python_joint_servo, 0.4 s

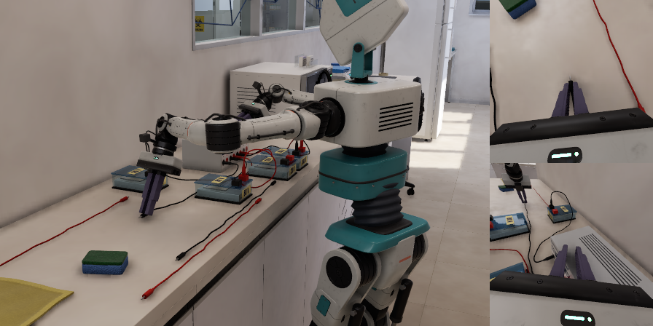R joints 75 18 -67 65 -70 54 -48, 610 91 1055, 14 85 -50, 99 -16 0, 20. L joints 107 90 -113 102 65 -98 119, 331 621 946, -13 44 -89, 96 29 0, 10. Torso joints 383. Base. Camera -1060 1480 1538, 72 -64 -27, -66 -75 1
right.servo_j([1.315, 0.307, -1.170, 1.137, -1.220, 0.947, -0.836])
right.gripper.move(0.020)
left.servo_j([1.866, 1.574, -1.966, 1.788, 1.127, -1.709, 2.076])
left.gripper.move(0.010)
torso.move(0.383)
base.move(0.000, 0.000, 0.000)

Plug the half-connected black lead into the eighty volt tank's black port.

left.servo_j([1.980, 1.601, -1.793, 1.700, 1.375, -1.832, 1.931])
left.gripper.move(0.000)
